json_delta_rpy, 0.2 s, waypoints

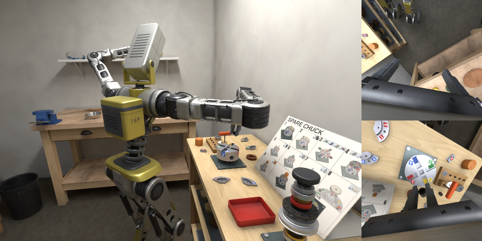R 348 -345 170, 7 20 -98, 19 96 21, 19. L 332 316 411, 0 0 -100, 0 100 0, 110. Base. Camera -528 -703 509, 74 61 -28, 63 -78 -3

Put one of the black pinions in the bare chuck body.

{"right": {"position": {"x": -47.0, "y": -27.7, "z": -5.4}, "rotation": {"roll": 0.0, "pitch": -9.4, "yaw": 15.6}, "grip": 0.00}, "left": {"position": {"x": -0.4, "y": 0.2, "z": 0.2}, "rotation": {"roll": 0.0, "pitch": -0.1, "yaw": 0.0}}, "base": {"forward": 0.1, "left": 0.1, "turn_left": 0.0}}
